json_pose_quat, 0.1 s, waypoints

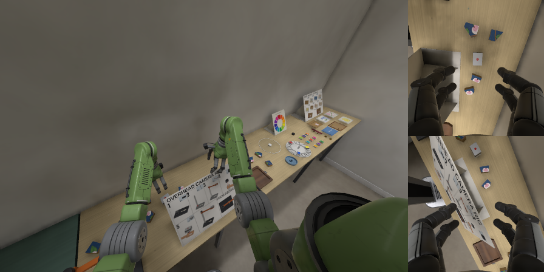R 532 -213 331, 4 26 -97, 99 -16 0, 69, tips 18 -43 147, 18 43 147, -18 42 147, -18 -43 146. L 574 89 232, -1 0 -100, 94 34 -1, 78, tips 18 47 147, 18 -47 147, -18 -47 147, -18 47 147. Base. Camera 115 -26 910, 73 -23 -64, -30 -95 0
{"right": {"position": [0.532, -0.213, 0.331], "rotation": [0.086, -0.756, -0.642, -0.099], "gripper": 0.069, "thumb": [0.018, -0.043, 0.147], "index": [0.018, 0.043, 0.147], "middle": [-0.018, 0.042, 0.147], "ring": [-0.018, -0.043, 0.146]}, "left": {"position": [0.574, 0.089, 0.232], "rotation": [0.004, -0.573, -0.820, 0.002], "gripper": 0.078, "thumb": [0.018, 0.047, 0.147], "index": [0.018, -0.047, 0.147], "middle": [-0.018, -0.047, 0.147], "ring": [-0.018, 0.047, 0.147]}, "base": [0.000, 0.000, 0.000]}

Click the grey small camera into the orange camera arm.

{"right": {"position": [0.531, -0.212, 0.331], "rotation": [0.091, -0.755, -0.641, -0.102], "middle": [-0.018, 0.043, 0.147]}, "left": {"position": [0.575, 0.089, 0.201], "rotation": [-0.001, -0.574, -0.819, 0.000], "middle": [-0.018, -0.048, 0.147], "ring": [-0.018, 0.048, 0.147]}, "base": [0.000, 0.000, -0.001]}
